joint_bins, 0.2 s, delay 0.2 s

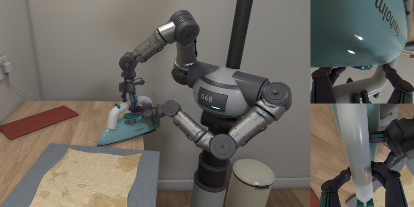R joints 153 -18 -35 123 -141 50 41, 263 -265 966, 0 0 -100, 10 100 0, 22, tips 0 -18 96, 8 15 96, -8 15 96. L joints 41 -16 106 93 3 51 134, 264 -259 923, 45 -84 -31, 84 51 -16, 65, tips 0 39 95, 8 -44 97, -8 -31 97. Torso joints 285. Camera 870 362 1386, -70 -57 -42, -65 76 5

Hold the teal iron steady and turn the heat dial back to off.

128 128 128 128 128 128 128 21 128 128 128 128 128 128 128 128 128 140 142 128 140 158 121 116 183 128 128 128 128 130 128 128 128 128 128
